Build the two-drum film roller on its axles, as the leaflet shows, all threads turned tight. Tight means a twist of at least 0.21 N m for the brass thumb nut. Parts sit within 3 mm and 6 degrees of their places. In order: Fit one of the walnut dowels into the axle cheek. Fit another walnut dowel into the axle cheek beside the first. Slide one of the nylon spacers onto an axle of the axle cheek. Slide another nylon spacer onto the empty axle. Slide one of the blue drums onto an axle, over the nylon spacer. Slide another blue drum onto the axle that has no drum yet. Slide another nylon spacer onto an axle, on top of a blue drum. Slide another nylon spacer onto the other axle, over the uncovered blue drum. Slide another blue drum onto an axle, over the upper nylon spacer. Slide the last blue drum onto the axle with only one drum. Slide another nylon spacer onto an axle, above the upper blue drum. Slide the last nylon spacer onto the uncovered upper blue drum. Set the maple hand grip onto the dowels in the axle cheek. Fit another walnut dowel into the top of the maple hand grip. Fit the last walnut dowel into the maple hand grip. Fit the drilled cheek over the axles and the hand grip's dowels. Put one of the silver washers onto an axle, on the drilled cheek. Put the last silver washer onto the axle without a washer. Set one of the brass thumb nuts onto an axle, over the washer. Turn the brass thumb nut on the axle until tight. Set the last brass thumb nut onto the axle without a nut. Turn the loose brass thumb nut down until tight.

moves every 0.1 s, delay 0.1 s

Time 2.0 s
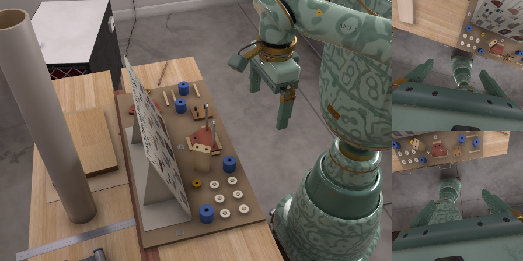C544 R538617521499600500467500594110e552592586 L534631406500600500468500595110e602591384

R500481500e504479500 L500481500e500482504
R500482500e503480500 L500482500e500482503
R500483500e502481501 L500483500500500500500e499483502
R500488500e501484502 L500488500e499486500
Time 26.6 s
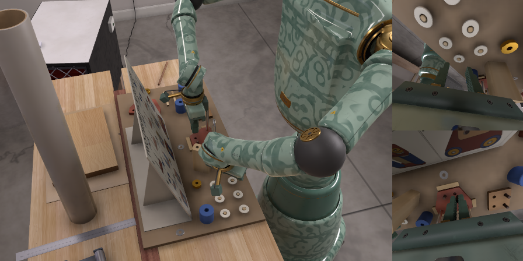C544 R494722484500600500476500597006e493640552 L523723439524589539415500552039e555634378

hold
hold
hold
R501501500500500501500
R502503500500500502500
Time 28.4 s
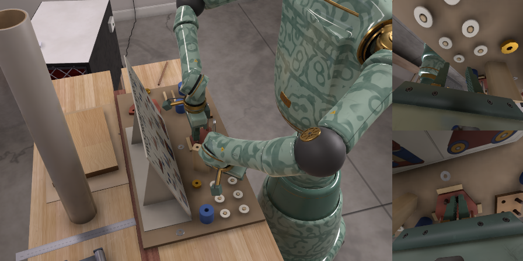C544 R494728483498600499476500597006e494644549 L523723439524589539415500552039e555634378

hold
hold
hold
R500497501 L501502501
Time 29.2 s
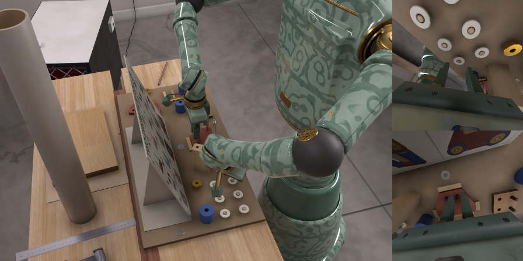C544 R494724484498600499476500597016e493642551 L524726440524589539415500552039e554635379

R495485535501503499500 L500511501
R492486545500504499500 L500507500
R491488550500504499500
R491488551500504499500 L500500500500500500461
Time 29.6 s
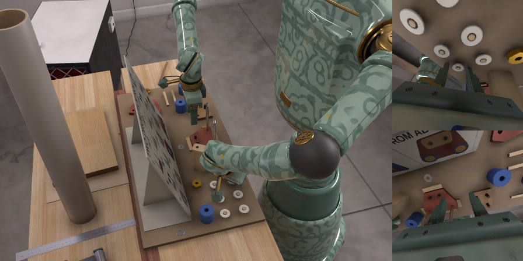C544 R491718499498600499480500598052e494636564 L524731440524589539415500552039e554639380

R492489552501505499500
R491490553501505499500
R491490554501505499500
R491490551501505500500
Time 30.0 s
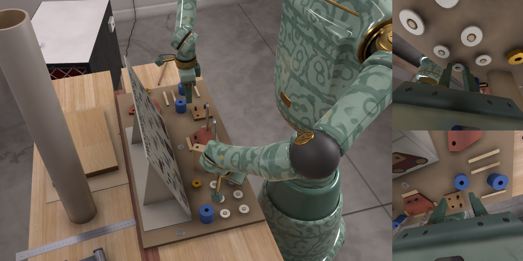C544 R487713524500600500487500599052e503629589 L523731440524589539415500552026e554639380

R492491546501504500500
R494493536501503499500 L501497500
R496495525500502499500 L501492500
R497497514 L500484503
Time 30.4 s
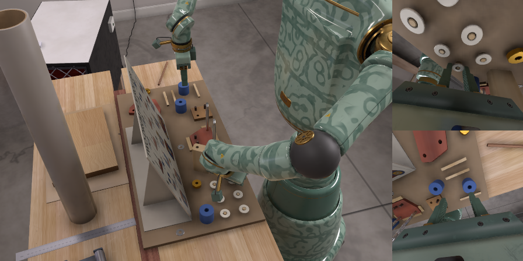C544 R485710540500600500492500600052e511627601 L524730440524589539415500552026e554638380

R499498506501501500500 L500477508500501500500
L501473518500503500500
L501471529500506500500
L501470538500508500500
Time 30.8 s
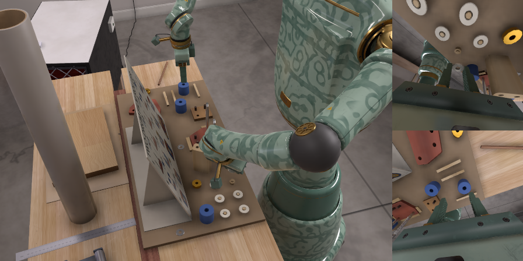C544 R484710541500600500493500600052e512626602 L524720445524589538416500555026e553633380

L500470541500508499500
L500471542500508499500
L500471542501508500500
L496472543501507500500
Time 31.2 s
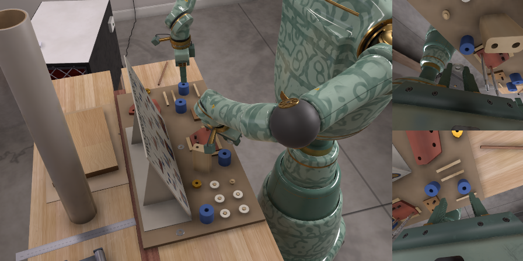C544 R484710541500600501493500600052e512626602 L524708463529589534424500564026e544626389

L489474542500507500500
R500500500 L482478541500507500500
L476481540501507500500
L473487537501507500500
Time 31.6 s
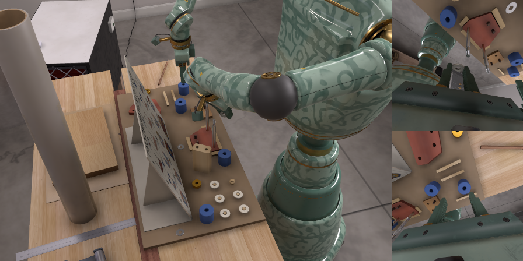C544 R484710541500600501493499600052e512626602 L517697482534589531432500573026e534622408

L474493532500506501500
L479499525500504501500
L487503516500503501500e497513521
L493503509
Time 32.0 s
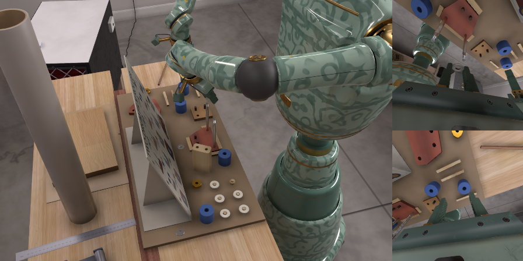C544 R484710541500600501493500600052e512626602 L508696493536589528437501578026e531623421

hold
hold
L500500499
hold
L499502499
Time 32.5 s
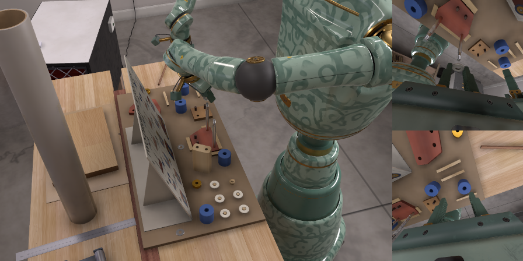C544 R484710541500600500493500600052e512626602 L507696494535589528438500578026e531626424

L499505498
L499507498
L500507499
L500507500
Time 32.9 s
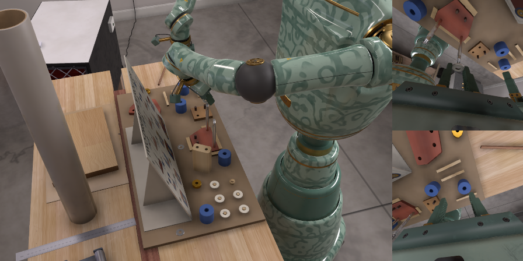C544 R484710541500600500493500600052e512626602 L506699494535589528438500578026e531628424

L500507500
L501508500
L501511500
L501515500
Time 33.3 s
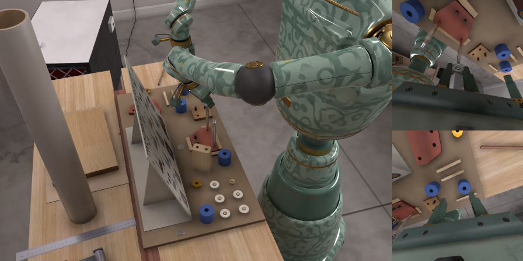C544 R484710541500600500493500600052e512626602 L507703494535589528438500578026e531631425

L500519500
L500524500
L500529500
L501530500
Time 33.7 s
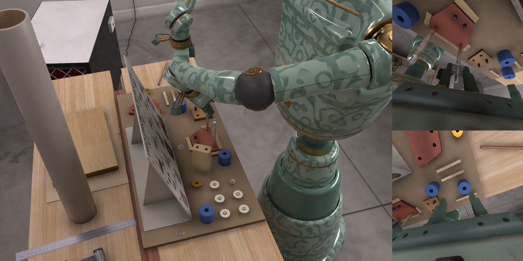C544 R484710541500600501493500600052e512626602 L507713494536589528438500578026e532638428

L501530500
L500529500
L500526499
L501520500
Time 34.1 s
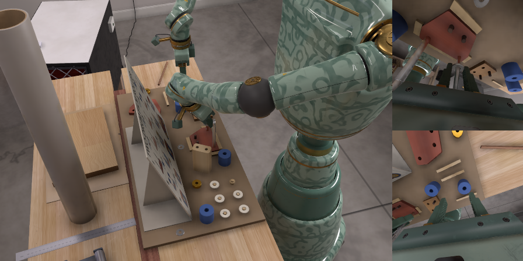C544 R484710541500600501493500600052e512626602 L507725494536589528438500578026e534646432

L501515500
L500508499
L500503500
L500501500
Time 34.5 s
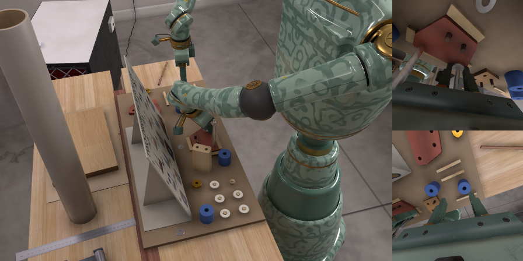C544 R484710541500600500493500600052e512626602 L507729494535589528438500578026e535649433

hold
hold
L500501500500500500510
L500501500500500500508
hold
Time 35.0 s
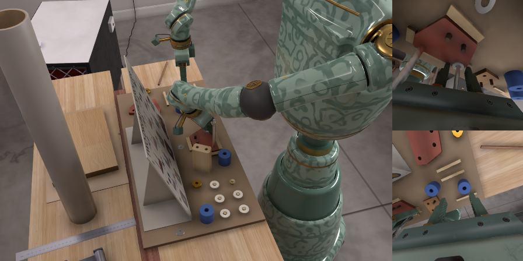C544 R484710541500600501493500600052e512626602 L507729494535589528438500578035e535649433

hold
L501498500
L501492500
L497482498500500500505
L492473493
